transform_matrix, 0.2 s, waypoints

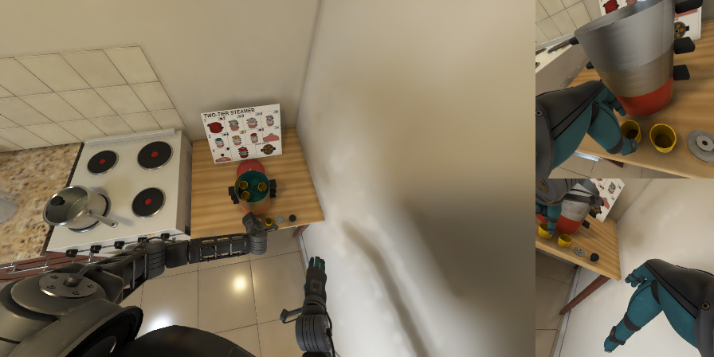R 267 -132 978, 16 -15 -98, 97 20 13, 96, tips 15 -12 123, 21 106 124, 4 106 125, -13 107 122. L 387 167 853, 23 -11 -97, -42 -91 0, 31, tips 15 -15 124, 15 -79 126, 7 -43 74, -10 -40 66. Base. Head 25 63. Camera 217 27 1740, 41 19 -89, 43 -90 0
right matrix: -0.180 0.970 0.162 0.267 0.968 0.204 -0.148 -0.132 -0.177 0.130 -0.976 0.978; gripper: 0.096; thumb: 0.015 -0.012 0.123; index: 0.021 0.106 0.124; middle: 0.004 0.106 0.125; ring: -0.013 0.107 0.122
left matrix: 0.877 -0.423 0.227 0.387 -0.409 -0.906 -0.106 0.167 0.251 0.000 -0.968 0.853; gripper: 0.031; thumb: 0.015 -0.015 0.124; index: 0.015 -0.079 0.126; middle: 0.007 -0.043 0.074; ring: -0.010 -0.040 0.066
base: 0.000 0.000 0.000
head: 0.441 1.100

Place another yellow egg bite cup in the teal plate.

right matrix: -0.180 0.970 0.162 0.267 0.968 0.204 -0.148 -0.132 -0.177 0.130 -0.976 0.977
left matrix: 0.877 -0.424 0.227 0.387 -0.410 -0.906 -0.106 0.167 0.250 -0.001 -0.968 0.849
